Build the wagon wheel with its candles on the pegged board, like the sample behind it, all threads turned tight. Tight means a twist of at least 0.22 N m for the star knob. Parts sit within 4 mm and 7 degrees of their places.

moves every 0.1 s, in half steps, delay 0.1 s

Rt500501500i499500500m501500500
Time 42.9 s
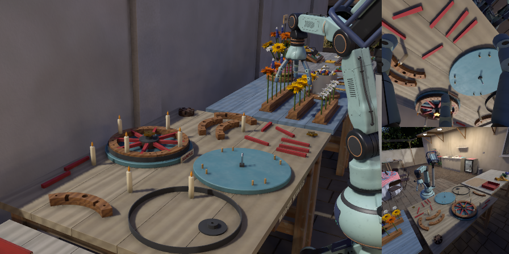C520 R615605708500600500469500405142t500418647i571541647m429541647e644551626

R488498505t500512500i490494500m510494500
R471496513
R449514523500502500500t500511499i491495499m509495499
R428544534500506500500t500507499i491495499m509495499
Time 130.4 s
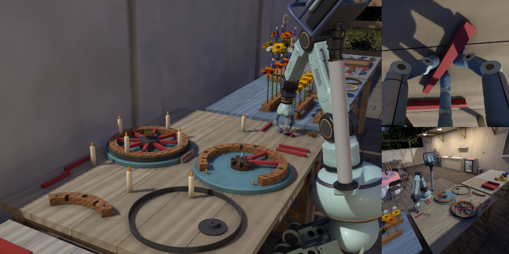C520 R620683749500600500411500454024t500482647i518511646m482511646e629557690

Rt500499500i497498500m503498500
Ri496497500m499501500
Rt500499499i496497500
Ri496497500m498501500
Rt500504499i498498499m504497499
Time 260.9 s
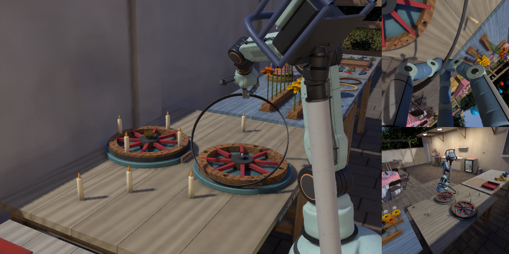C520 R558610652519579558525439575000t500489646i504502646m495503645e584549540

R522572569476500507500
R521576565476498507500
R519578559476498509500
R517582555476500509500
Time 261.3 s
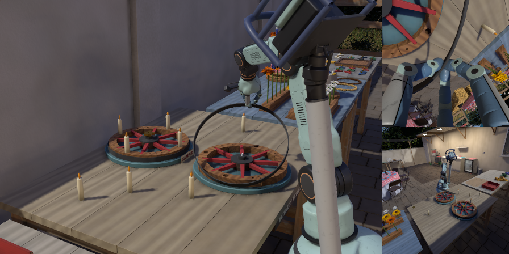C520 R562624664515588544527453584000t500489646i504502646m495502645e580553555

R515586551476500509500
R514588547478500509500t500524484
R512590541478500509500
R512592537478500509500
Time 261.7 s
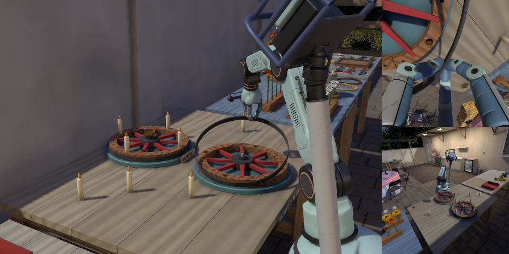C520 R566645676509596526530473591000t500489646i504502646m495502645e578565579

R508592530478498509500
R509590524478498509500
R505574516482500507500
R501554510488500503500
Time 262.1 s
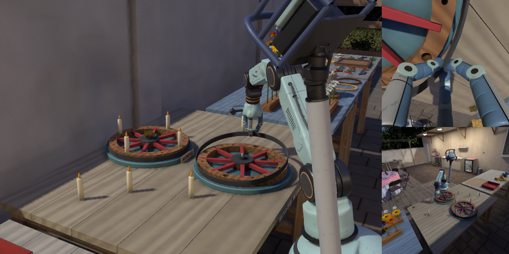C520 R568665681503600509531491595000t500489646i504502646m494502645e579578595

R500526504494500502500
hold
R500498500
hold
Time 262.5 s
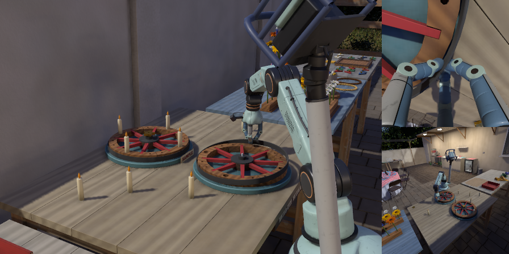C520 R568671682502600504531495595000t500490645i504502646m495502645e579581597

R500500500t500518489i476487481m523488482
Rt500507497i491495495m508495495
Rt500499500i501500500m499500500
Rt500497500i503501500m497501500
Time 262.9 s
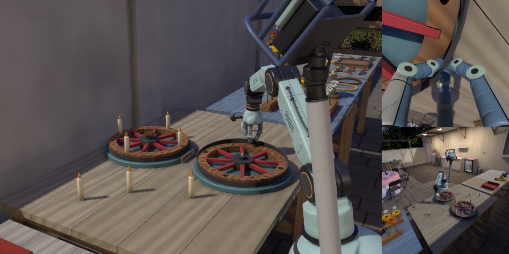C520 R568671682502600505531495595000t500489646i505502647m494503646e579581597

Rt500495499i504502499m496502499
R498500498t500482500i517510499m485509500
R498496496t500483501i517511500m485510501
R496476492t500488501
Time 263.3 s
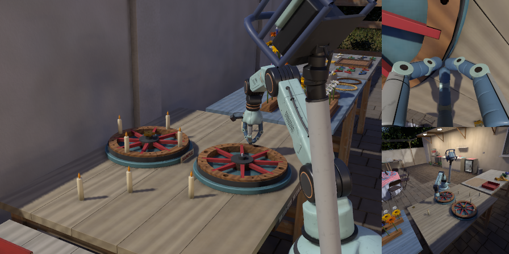C520 R568671682502600505531495595020t500478646i514507646m486507646e579580597

R489454483500502500500t500498501m493504501
R468450454m497502500
R450460423498504502500
R437472407498504502500
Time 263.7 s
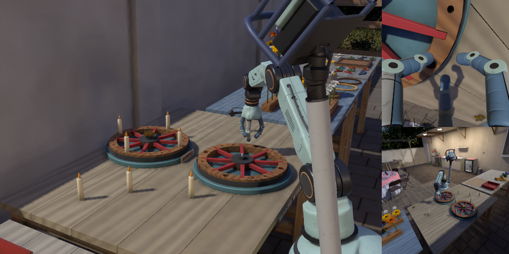C520 R563662675502600505532495595039t500472647i524514646m476513647e577572588

R435480402498504500500
R433484400498504500500
R433486400498506502500
R433486400496506502500
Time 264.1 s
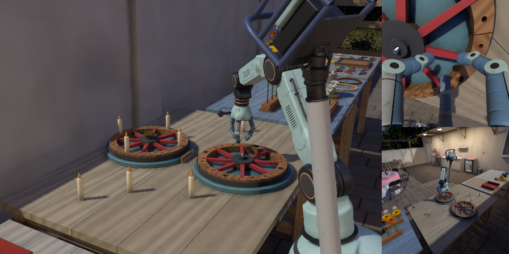C520 R549658654501600504535496593039t500472647i524514646m476514646e573562572

R433486402496506502500
R433486402496506500500
R433486402498506500500
R433486402498506502500
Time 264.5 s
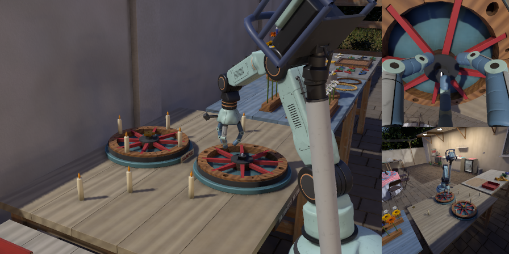C520 R534655632501600503540497592039t500472647i524514646m476514646e573557559

R433486402496506502500
R433486402496506502500
R433488402496506502500
R433488400
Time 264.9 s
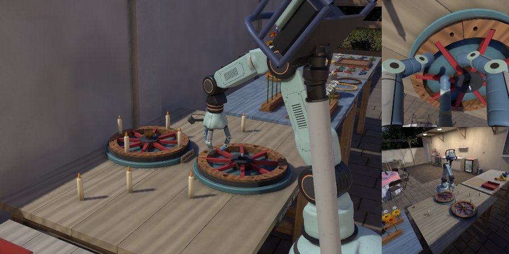C520 R520652610501600502544498590039t500472647i524514646m476514646e573553549

R433488402498504502500
R435494404498504502500
R439506411496504502500
R457526438
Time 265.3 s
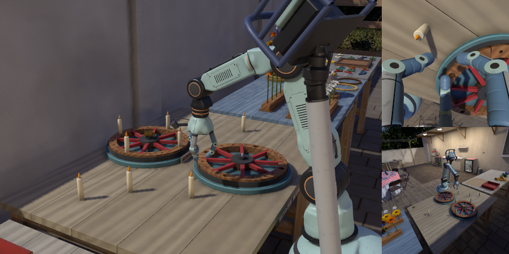C520 R506650589500600501546499589039t500472647i524514646m476514646e573553545

R478542469
R491532489
hold
R500500500
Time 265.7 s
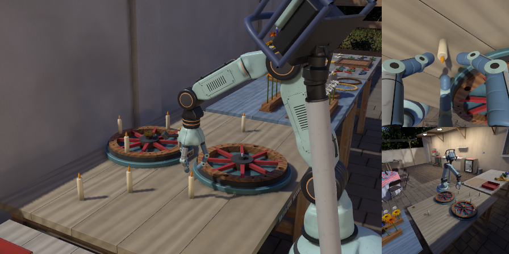C520 R501656583500600500547500588039t500472647i524514646m476514646e570554546

hold
R502502500
R502514494
R505524490
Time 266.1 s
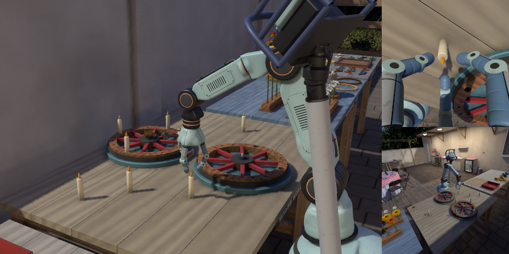C520 R501657582500600500547500588039t500472647i524514646m476514646e570554546

R504526492
R502524498
R500528500
R500530500
